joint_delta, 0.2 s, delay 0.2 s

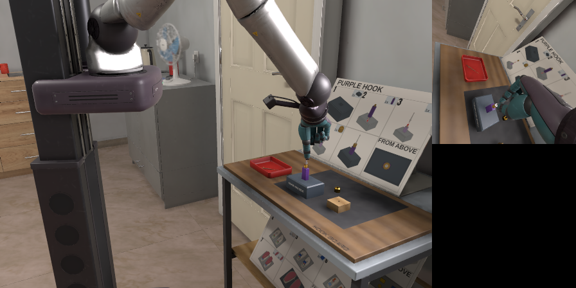R joints 45 70 40 92 10 29 -107, 546 -4 125, 5 7 -100, 34 94 8, 0, tips 15 39 124, 16 54 125, 6 44 70, -10 41 62, -21 40 56. Torso joints 806. Base. Camera 274 -898 461, 3 95 -32, 100 -4 -3

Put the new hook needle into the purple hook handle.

R499507499497498497497500t500503499i500497499m500500500r500500500l500499500 B500500500
